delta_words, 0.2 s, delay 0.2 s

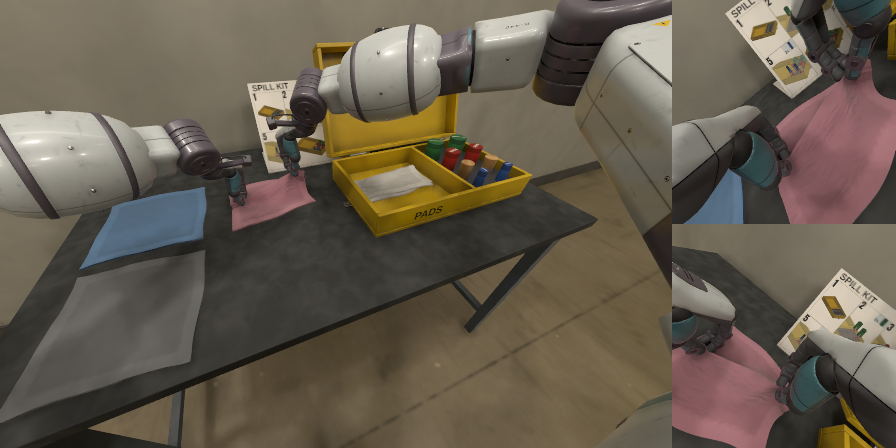R -132 350 641, 0 100 0, -53 0 85, 0, tips 22 48 152, 29 67 153, 7 61 154. L -290 412 565, -1 100 2, 19 2 -98, 0, tips 23 -54 149, 29 -73 154, 6 -69 152. Base. Head -22 42. Camera 434, 0 67 74, 100 0 0

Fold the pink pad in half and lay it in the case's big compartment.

R down 1 away 1t503530487i500484493m500488494 L down 6 tipaway 0t502476489i500522491m500507497 B500500500 E500500
